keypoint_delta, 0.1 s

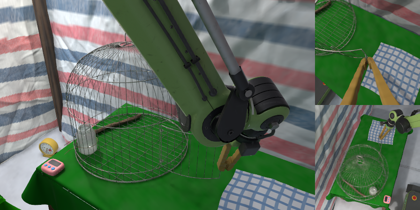R 172 485 553, -6 91 40, 99 0 16, 0. Camera 597, 0 49 87, 100 0 0

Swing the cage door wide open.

R479500474510500504520500498
